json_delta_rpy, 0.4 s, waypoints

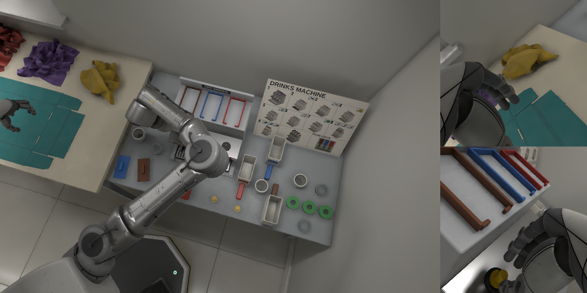R 325 -640 203, 0 -5 -100, -64 -77 4, 25, tips 15 30 134, 25 71 136, 7 71 135, -11 43 71. L 715 -175 270, 0 0 -100, -47 88 0, 67, tips 12 -9 134, 26 -92 136, 7 -93 135, -11 -44 71. Base. Camera -123 -491 1271, 26 -20 -94, -62 -78 0

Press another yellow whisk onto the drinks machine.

{"right": {"position": {"x": 38.6, "y": 48.8, "z": 11.1}, "rotation": {"roll": 0.4, "pitch": -0.3, "yaw": 0.0}, "thumb": {"thumb_x": 0.0, "thumb_y": 0.0, "thumb_z": -0.8}, "index": {"index_x": 0.0, "index_y": -0.1, "index_z": 0.0}, "middle": {"middle_x": 0.0, "middle_y": 0.1, "middle_z": 0.0}, "ring": {"ring_x": -0.5, "ring_y": 0.0, "ring_z": -0.2}}, "left": {"position": {"x": 0.1, "y": 0.3, "z": -0.1}, "grip": 0.64, "thumb": {"thumb_x": -0.1, "thumb_y": -0.3, "thumb_z": 0.0}, "index": {"index_x": 0.0, "index_y": 0.2, "index_z": 0.0}, "middle": {"middle_x": 0.0, "middle_y": 0.2, "middle_z": 0.0}, "ring": {"ring_x": 0.0, "ring_y": 0.0, "ring_z": 0.1}}}
